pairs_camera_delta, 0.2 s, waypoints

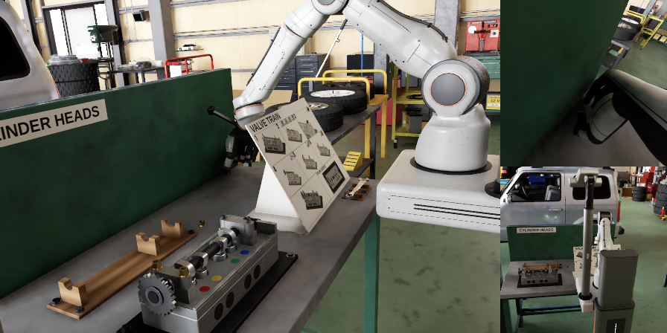R -76 10 1520, -31 90 31, 20 -25 95, 11, tips 24 43 155, 25 90 156, 9 62 105, -14 57 94, -30 56 84. Base. Camera 476, -6 -95 -29

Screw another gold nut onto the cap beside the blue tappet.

position x=-2 y=+0 z=+2 rotation rx=+0.6 ry=+0.3 rz=+0.3 grip=-1 thumb thumb_x=+0 thumb_y=+0 thumb_z=+0 index index_x=+0 index_y=+0 index_z=+0 middle middle_x=+0 middle_y=+0 middle_z=+0 little little_x=+0 little_y=-1 little_z=-1 | base forward=+0 left=+0 turn_left=+0.0
